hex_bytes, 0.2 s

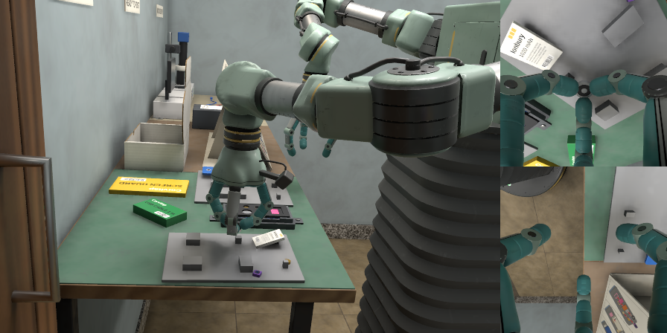R 158 268 1049, 0 100 0, -90 0 43, 76, tips 0 -46 146, 40 23 147, -39 23 147. L -2 331 702, 0 100 0, -14 0 -99, 14, tips 0 16 132, 13 -7 132, -13 -7 132. Base. Camera 1235, 2 29 96, 100 -7 0

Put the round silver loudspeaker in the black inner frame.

7FC8048028008008007768008008008008008008008008007E25CB7FB800800800EAC800800800800800800800800800800800800
